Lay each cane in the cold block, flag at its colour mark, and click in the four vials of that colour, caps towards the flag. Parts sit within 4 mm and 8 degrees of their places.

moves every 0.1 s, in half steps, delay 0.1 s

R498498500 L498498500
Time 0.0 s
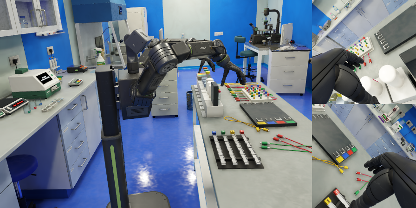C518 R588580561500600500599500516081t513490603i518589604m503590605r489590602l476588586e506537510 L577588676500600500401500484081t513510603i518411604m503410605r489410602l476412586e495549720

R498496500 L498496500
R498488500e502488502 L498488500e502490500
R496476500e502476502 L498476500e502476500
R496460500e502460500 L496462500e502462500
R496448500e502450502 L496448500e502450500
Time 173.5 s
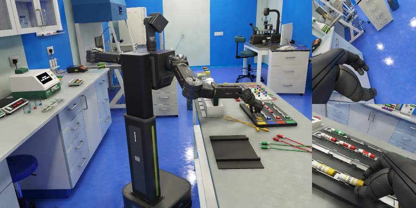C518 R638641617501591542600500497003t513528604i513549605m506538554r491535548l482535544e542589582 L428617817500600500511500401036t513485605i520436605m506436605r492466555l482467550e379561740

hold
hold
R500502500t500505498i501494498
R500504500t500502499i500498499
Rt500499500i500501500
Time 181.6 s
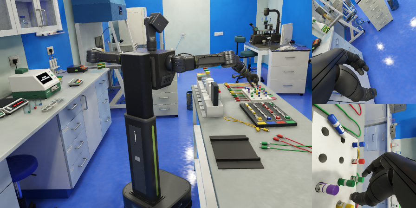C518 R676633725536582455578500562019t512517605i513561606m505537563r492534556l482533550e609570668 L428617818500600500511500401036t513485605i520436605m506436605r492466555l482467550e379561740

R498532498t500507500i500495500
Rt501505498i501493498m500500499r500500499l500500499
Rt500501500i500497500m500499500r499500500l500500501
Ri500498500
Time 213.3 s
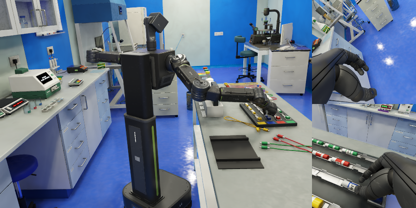C518 R650638603501585553600500497000t513529605i514546606m505537562r492534556l482533550e553592585 L428617817500600500511500401036t513485605i520436605m506436605r492466555l482467550e379561740

R500500518482500500500t500505500
R500502514484500500500t500505500
R500504512488500500500t500504499i500497499
R500506508492500500500t500509497i501491497m501500498r500500498l500500498
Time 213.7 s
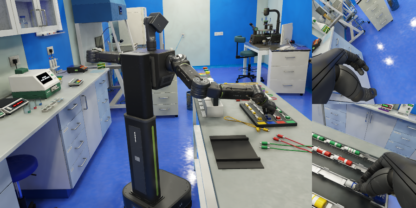C518 R650638605501590544600500497000t513533605i514544605m505537562r492534556l482533550e553589584 L428617817500600500511500401036t513485605i520436605m506436605r492466555l482467550e379561740

R500510504t500505498i501494498m501500497
R500514502r499500497l500500498
R500520502m500500497l500500498
R500526502t500508497i501492497r500500498
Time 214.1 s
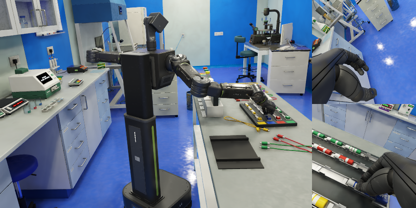C518 R650639605501591542600500497000t513534605i514543605m506537560r492534554l482533548e553588584 L428617817500600500511500401036t513485605i520436605m506436605r492466555l482467550e379561740

R500532500t500509497m500500498r500500498l500501498
R500532500i502490496m500500498r500500498
Rt501511496i502488495m500500497r500500498l500501498
Rr500500498
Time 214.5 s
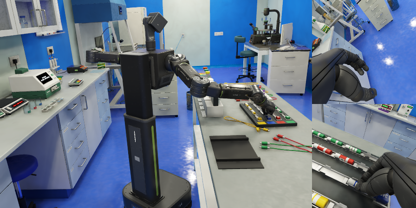C518 R650640605503590542600498497000t514534604i515544606m506537557r492534551l482534546e554589584 L427618818500600500511500401036t513485605i520436605m506436605r492466555l482467550e379561740

hold
Rm500501498r500501498l500501498
hold
R502524500
R502490504496498502500t500504498i501495498m500499502r500500501l500500501
R504452512492496500500t499490500i499509500m500500505r500500503l501497503
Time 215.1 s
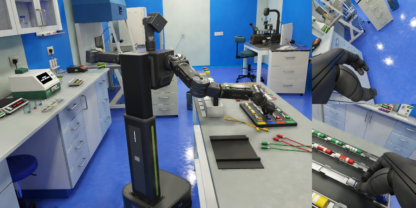C518 R650640605503590542600498497000t513534604i514544606m506538553r492535548l482535543e554589584 L427617818500600500511500401036t513485605i520436605m506436605r492466555l482467550e379561740

R506432540482488494500t499481500i499519500m500500505r500499507l501498506
R508424570472482488500t500481500i499520500m500499504
R508444600462476484500t500488500m500500502e522450498
R510466618458474482500m500500504e540456506
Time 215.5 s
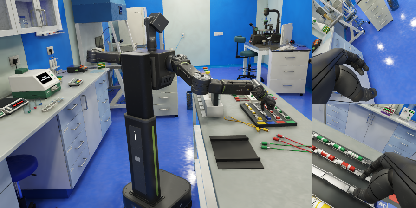C518 R651631611503594533600496503019t513517604i513561605m506537559r492534554l482533549e554581583 L428617817499600500511500401036t513485605i520436605m506436605r492466555l482467550e379561740

R514484626458472482500r500500501l500500501e548470512
R516492628458472482500e562476520
R516496628460472482500e568486526
R514496628458472482500e574490532
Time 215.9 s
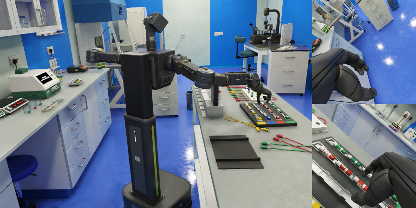C518 R653629629508599512598489519023t513515604i513564605m506537562r492534556l482533550e563577585 L428617817500600500511500401036t513485605i520436605m506436605r492466555l482467550e379561740

R512496630458472480500
R514496630458474480500
R514496628458474480500
R514498628458474480500
